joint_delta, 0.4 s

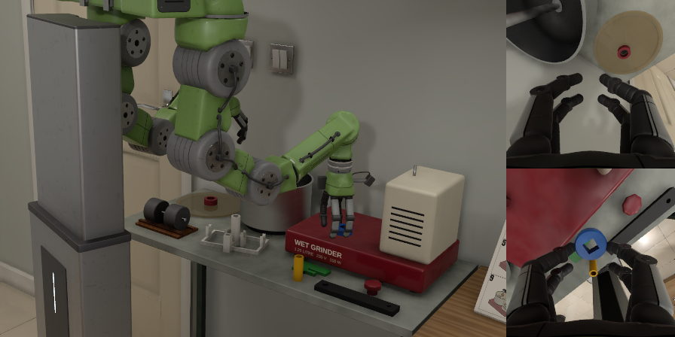R joints -8 -8 55 62 125 140 -110, 500 -139 138, 0 -1 -100, -45 -89 1, 43, tips 18 -29 146, 18 30 148, -18 37 146, -18 -38 146. L joints 21 -13 60 77 137 124 77, 540 371 247, 40 15 -91, -73 65 -21, 24, tips 18 20 146, 18 -20 146, -18 -19 146, -18 20 146. Torso joints 755. Base. Camera -639 -1288 784, 58 76 -30, 80 -60 3

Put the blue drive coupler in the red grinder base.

R438792324321585380544485t500504499i500495499m500500500r500500500 L500499501501500501499501t500500500i500500500m500500500 B500500500
